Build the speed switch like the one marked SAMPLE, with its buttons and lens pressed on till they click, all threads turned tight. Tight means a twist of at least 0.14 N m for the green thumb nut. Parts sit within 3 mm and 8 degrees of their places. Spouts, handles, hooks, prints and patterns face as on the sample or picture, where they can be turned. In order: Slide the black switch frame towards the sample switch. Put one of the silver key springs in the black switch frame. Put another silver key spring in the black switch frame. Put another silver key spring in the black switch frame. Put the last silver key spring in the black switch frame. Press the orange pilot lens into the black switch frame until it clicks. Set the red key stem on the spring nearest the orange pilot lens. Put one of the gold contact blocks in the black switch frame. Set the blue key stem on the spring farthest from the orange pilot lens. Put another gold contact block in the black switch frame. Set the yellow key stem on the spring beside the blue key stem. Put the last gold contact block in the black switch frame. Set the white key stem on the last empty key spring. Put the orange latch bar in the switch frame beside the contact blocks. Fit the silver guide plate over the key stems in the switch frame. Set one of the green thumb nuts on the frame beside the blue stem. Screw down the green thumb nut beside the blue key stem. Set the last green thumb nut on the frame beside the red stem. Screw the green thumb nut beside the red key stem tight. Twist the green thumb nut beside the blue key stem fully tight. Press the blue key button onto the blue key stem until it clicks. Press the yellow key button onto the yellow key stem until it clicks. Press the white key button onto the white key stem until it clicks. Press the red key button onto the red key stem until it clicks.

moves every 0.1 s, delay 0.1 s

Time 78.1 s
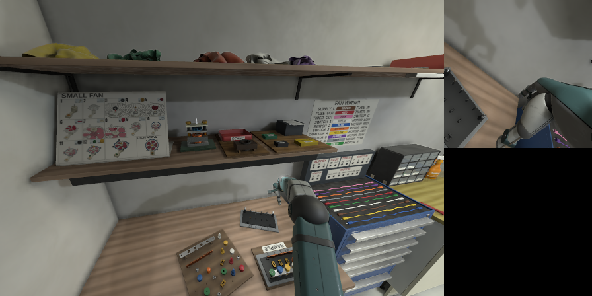C523 R589663440516599502507496600066t515492624i516603624m506542581e560581330

hold
Rt500499500
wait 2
R492503492500500501500t500514502i499485502
R483507483t500517502i499481502
R474510475500499502500t500515501i500484501
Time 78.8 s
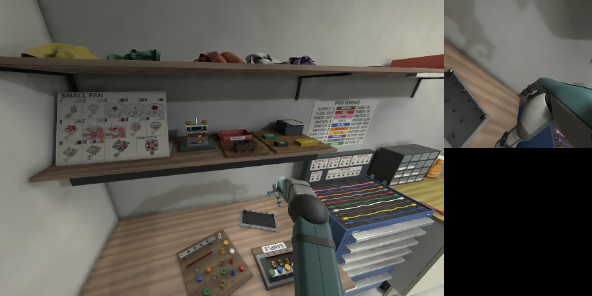C523 R586664437515599502507496600062t515494624i515598625m506544575e560579329

R468512470499499502500t500511500i500488500
R465514468499498502500t500511500i500488500
R465515467499498502500t500513500i500488500
R465514467499498503500t500511500i500488500
R465514467499498503500t500509500i500489500
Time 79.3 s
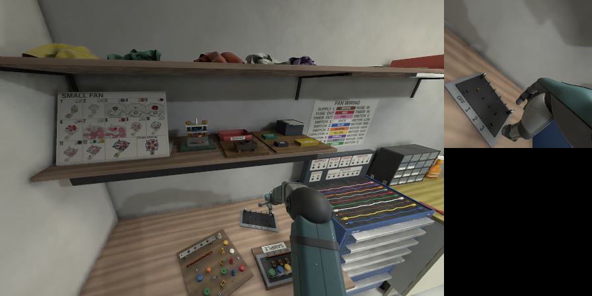C523 R569671421512599502504497600031t515514625i515577625m506544575e553568322

R464514468499498503500t500509500i500495500
R465514468499498503500t500505500i500498500
R465514468499497502500t501508498i501489498m500500499
R464515467499497502500t500504500i500497500
R464515467499497503500t501512497i501488497m500500499
